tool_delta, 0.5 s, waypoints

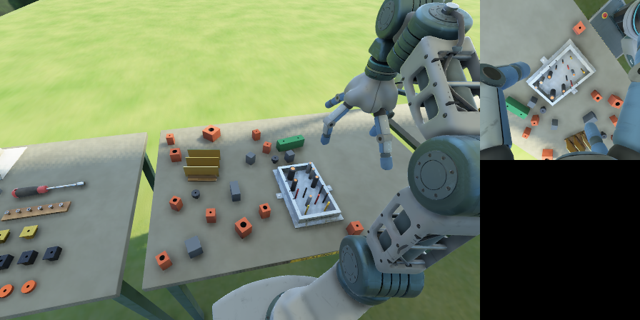R 288 352 436, 1 100 0, -98 1 -22, 120, tips 0 -68 157, 124 0 138, 0 70 158, -124 0 138. Base. Camera 653, 0 71 70, 100 0 0

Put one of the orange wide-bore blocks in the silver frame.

R506635518499500495459t500520500i500500500m500478500r500500500 B500500500
